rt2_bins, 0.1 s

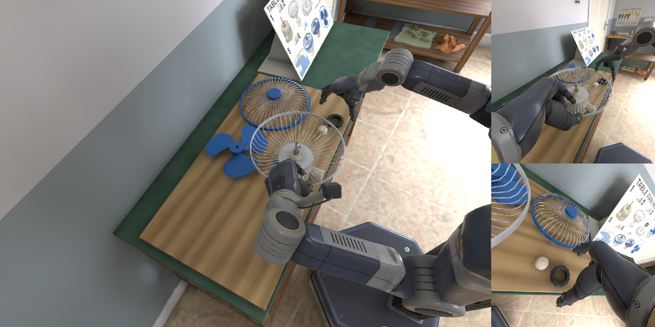R 376 -255 78, -1 0 -100, 94 -33 -1, 96, tips 15 -12 123, 24 106 124, 7 106 125, -10 41 66, -21 39 60. L 355 92 182, -26 -54 -80, -76 62 -17, 11, tips 15 -28 124, 15 -66 125, 7 -44 74, -10 -40 66, -22 -39 60. Base. Camera 270 417 757, 34 -44 -83, -87 -48 -10

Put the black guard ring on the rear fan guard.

0 128 128 121 128 128 128 35 128 136 128 128 119 128 128 122 128 128 128 128 128 128 128 128 129 123 128 128 128 225 128 128 128 128 128 128 128 128 128 128 128 128 128 128 128 128 128 128
